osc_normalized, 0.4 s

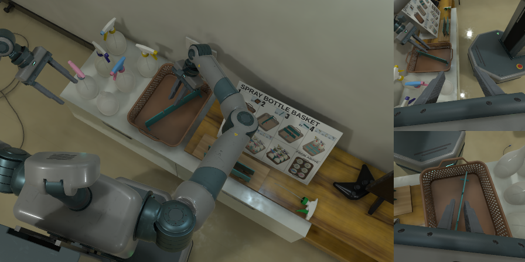R 602 -30 111, -43 27 -86, 54 84 0, 24. L 418 293 338, -9 -66 -75, -99 12 0, 80. Base. Camera -51 -336 1687, 33 10 -94, 32 -95 1

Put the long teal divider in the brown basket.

[0.004, 0.036, -0.318, -0.010, -0.008, -0.063, 0.62, 0.508, -0.204, -0.134, 0.151, -0.010, -0.004, -0.10, 0.000, 0.000, 0.000]
